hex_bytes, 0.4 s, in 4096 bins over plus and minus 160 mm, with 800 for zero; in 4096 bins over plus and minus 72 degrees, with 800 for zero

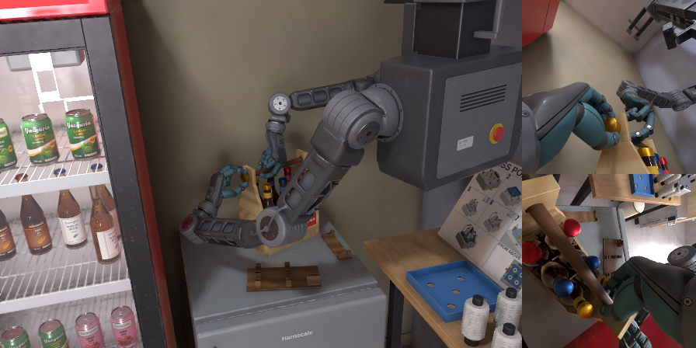R -27 575 1387, -64 76 9, 50 50 -71, 12, tips 15 31 124, 24 57 125, 7 58 124, -10 43 56. L -89 577 1347, 81 0 58, 17 96 -23, 24, tips 16 -27 124, 24 -66 125, 7 -67 125, -11 -43 56. Base. Camera 843, -2 39 92, 100 6 0

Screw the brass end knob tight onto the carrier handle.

800800800800800800FFF8028167FB80180C8088007FF8098008008007FF7FF7E37FF7FE7D5C6480287A81C80E7AC8157FD7C4811800800800800800800
